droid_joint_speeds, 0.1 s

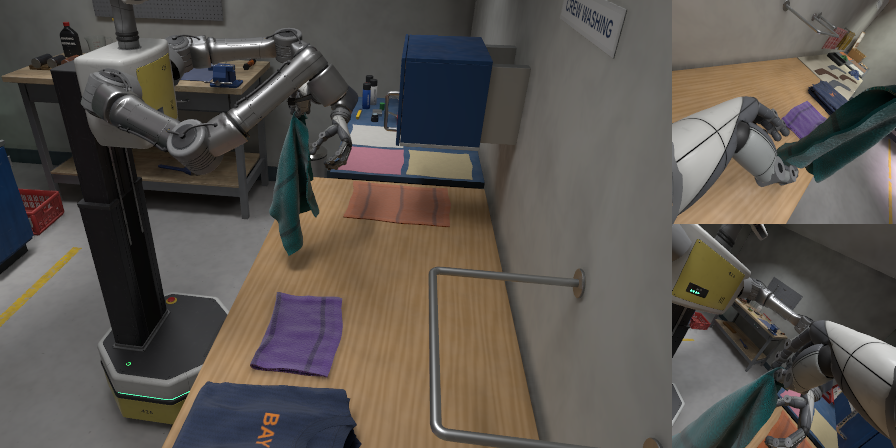R joints 68 46 -25 76 138 -101 -57, 608 -150 1283, -25 43 -87, -43 75 50, 0, tips 18 48 133, 30 61 136, 6 61 136, -11 53 131. L joints 86 42 -85 84 137 -39 27, 652 -52 1114, -61 -58 -55, -78 55 29, 50, tips 13 -19 134, 25 -84 135, 7 -85 135, -12 -84 131. Torso joints 825. Base. Camera 922 -1509 1749, -13 85 -51, 99 16 1

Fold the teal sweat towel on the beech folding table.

[0.00, 0.00, 0.00, 0.00, 0.00, 0.00, 0.00, 1.00, 0.000, 0.000, 0.000, 0.000, 0.000, 0.000, 0.000, 0.000, 0.000, 0.000, 0.000, 0.000, 0.02, -0.08, -0.14, 0.19, -0.11, 0.28, 0.15, 0.58, 0.000, 0.000, 0.000, 0.000, 0.000, 0.000, 0.000, 0.011, 0.000, 0.000, 0.000, 0.000, 0.000, 0.000, 0.000, 0.00]
